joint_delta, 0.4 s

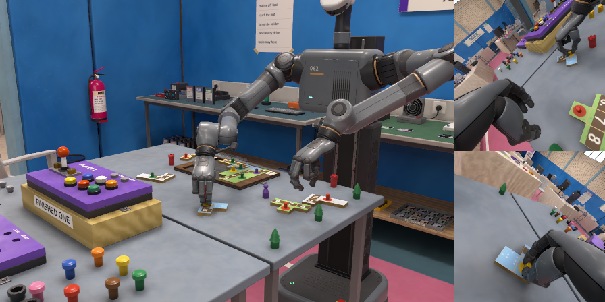R joints 41 32 -44 77 46 -50 9, 694 -114 31, 3 3 -100, 85 52 4, 1, tips 17 38 123, 24 58 125, 6 53 123, -13 41 65. L joints 82 75 -104 116 45 -34 68, 592 173 120, 0 -1 -100, -94 33 -1, 35, tips 17 -21 123, 26 -73 125, 6 -72 125, -13 -40 66. Torso joints 643. Base. Camera 1618 741 511, -74 -62 -25, -64 77 0

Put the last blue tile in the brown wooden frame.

R477584547636562432473499t503518493i499486495m500495498r500500496 L500500500501499499501499t500500500i500500500m500500500r500500499 B500500500
